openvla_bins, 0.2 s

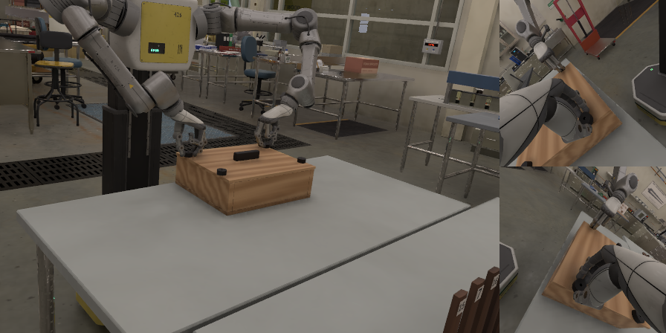R -193 -47 1442, -9 94 32, 84 -10 53, 22, tips 15 31 134, 26 70 136, 7 69 135, -11 45 66. L 60 -84 1646, -12 95 27, 83 -6 55, 21, tips 15 -32 134, 26 -70 135, 7 -69 135, -11 -45 66. Base. Camera 529, 10 -95 -30

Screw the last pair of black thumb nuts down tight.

128 128 128 120 209 153 18 128 128 128 128 128 128 128 128 128 128 128 128 128 128 127 118 208 154 15 128 128 128 128 128 128 128 128 128 128 128 128 128 128 128
